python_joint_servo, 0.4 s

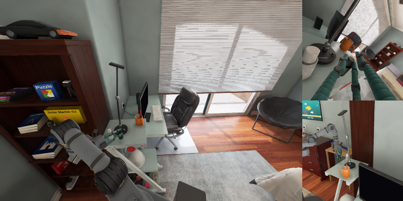R joints 20 -14 59 117 -109 99 -115, 435 -371 119, -29 -95 -14, -22 -8 97, 31. Torso joints 940. Base. Camera -26 84 754, 33 -80 -50, -93 -38 0
arm.servo_j([0.354, -0.240, 1.025, 2.037, -1.906, 1.735, -1.999])
arm.gripper.move(0.031)
torso.move(0.940)
base.move(0.000, 0.000, 0.000)

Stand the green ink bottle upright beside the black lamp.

arm.servo_j([0.411, -0.222, 1.114, 2.012, -1.961, 1.717, -1.929])
arm.gripper.move(0.021)
